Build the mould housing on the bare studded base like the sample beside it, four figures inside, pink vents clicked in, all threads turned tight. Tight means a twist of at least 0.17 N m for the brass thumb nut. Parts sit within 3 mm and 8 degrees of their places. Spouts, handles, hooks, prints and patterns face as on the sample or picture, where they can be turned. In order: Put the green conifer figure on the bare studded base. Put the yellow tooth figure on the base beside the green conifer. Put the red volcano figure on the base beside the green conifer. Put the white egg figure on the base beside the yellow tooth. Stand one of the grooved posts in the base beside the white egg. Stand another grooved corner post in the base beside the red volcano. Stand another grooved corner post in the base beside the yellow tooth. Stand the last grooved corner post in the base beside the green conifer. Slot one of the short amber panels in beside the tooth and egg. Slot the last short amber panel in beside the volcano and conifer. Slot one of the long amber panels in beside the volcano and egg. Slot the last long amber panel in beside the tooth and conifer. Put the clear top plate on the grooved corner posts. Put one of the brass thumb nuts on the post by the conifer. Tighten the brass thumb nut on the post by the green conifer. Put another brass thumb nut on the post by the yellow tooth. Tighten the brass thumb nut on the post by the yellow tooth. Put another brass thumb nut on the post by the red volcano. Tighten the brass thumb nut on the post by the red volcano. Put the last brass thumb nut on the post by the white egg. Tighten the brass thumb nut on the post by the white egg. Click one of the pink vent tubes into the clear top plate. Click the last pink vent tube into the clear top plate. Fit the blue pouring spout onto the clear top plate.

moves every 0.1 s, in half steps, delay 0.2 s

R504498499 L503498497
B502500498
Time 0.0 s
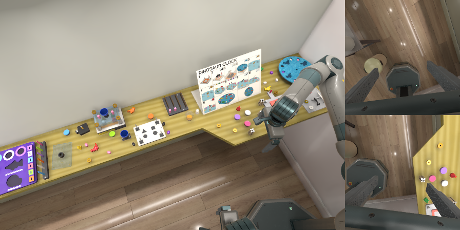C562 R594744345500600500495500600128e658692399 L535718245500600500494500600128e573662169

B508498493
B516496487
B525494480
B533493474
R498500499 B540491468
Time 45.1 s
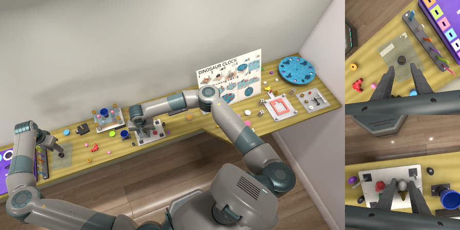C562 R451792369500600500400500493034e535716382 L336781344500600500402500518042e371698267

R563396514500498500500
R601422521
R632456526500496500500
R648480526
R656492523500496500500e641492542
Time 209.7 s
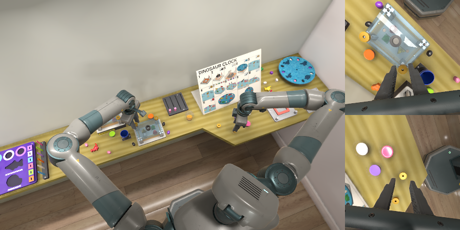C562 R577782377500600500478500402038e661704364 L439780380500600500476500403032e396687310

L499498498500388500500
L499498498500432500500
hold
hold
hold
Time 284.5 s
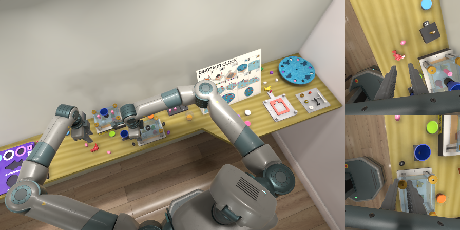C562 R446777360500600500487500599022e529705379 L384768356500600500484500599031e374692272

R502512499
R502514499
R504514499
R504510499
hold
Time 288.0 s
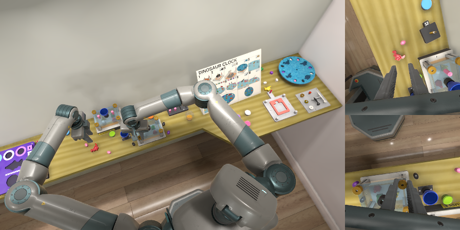C562 R446780360500600500401500515022e529704379 L384768356500600500484500599031e374691272

R504500499500650500500
R504500499500610500500
R504500499500566500500
hold
hold
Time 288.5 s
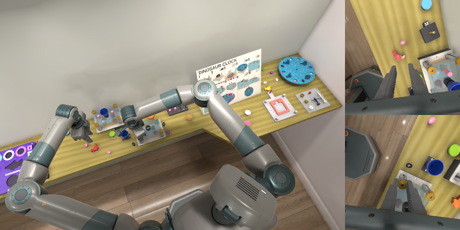C562 R446780360500600500445500583022e528702379 L384768356500600500484500599031e374692272

hold
hold
R504498499500454500510
R504496499500406500500
R504496499500366500500
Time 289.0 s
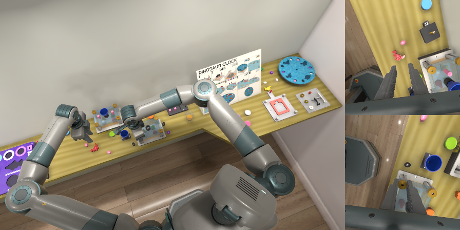C562 R446780360500600500449500586024e528702379 L384768356500600500484500599031e374692272

R502496499501350502500
R502498499501344502500
R501498498501342502500
R501498498500342500500
R501498498500342500500
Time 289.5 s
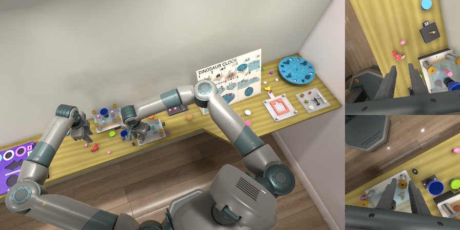C562 R446780360500600500400500509032e529703379 L384768356500600500484500599031e374692272

R502498499500342500500
R504498499500342500500
R504498499500342500500
R504498499500342500500
R502498499500342500500
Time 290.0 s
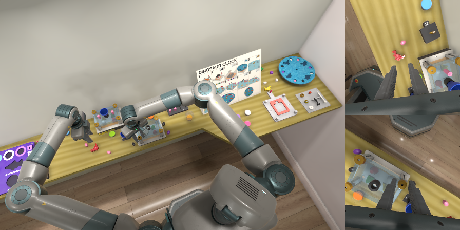C562 R446780360500600500442500419032e529704379 L384768356500600500484500599031e374692271

R502498499500340500500
R502498499500340500500
R504498499500340500500
R504498499498342501500
R504498499498342501500
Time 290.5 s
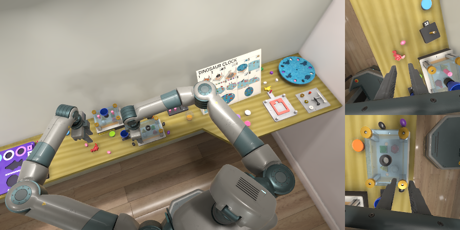C562 R446780360500600500541500409032e529705379 L384768356500600500484500599031e374692271

R502498499500342500500
R501496498500342500500
R501496498500342500500
R501498498500342500500
R504498499500342500500
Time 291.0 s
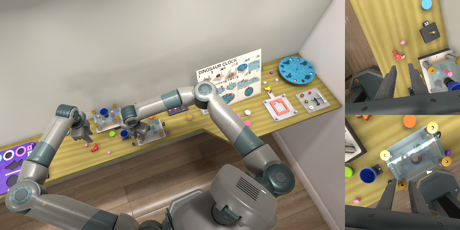C562 R446780360500600500599500490032e529706379 L384768356500600500484500599031e374692272

R504498499500340500500
R504498499500340500500
R504498499500340500500
R502498499500342500500
R502498499500350500500
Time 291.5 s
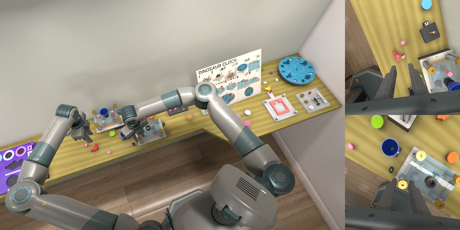C562 R446780360500600500558500581032e529707379 L384768356500600500484500599031e374692272

R502498499500388500500
hold
hold
hold
hold
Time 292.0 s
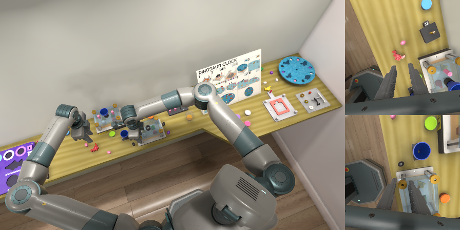C562 R446780360500600500495500600032e529707379 L384768356500600500484500599031e374692272

hold
R504498499500502500468
R504498499500512500500
R504498499500552500500
R504498499501596502500
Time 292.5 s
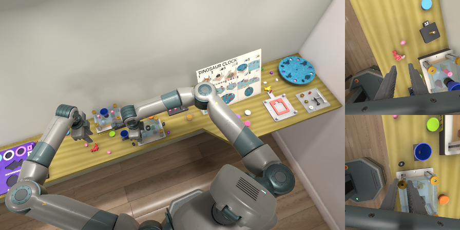C562 R446780360500600500494500600023e529707379 L384768356500600500484500599031e374692272

R504498499500630500500
R504498499500648500500
R504498499502654499500
R503498497502656499500
R503498497500658500500
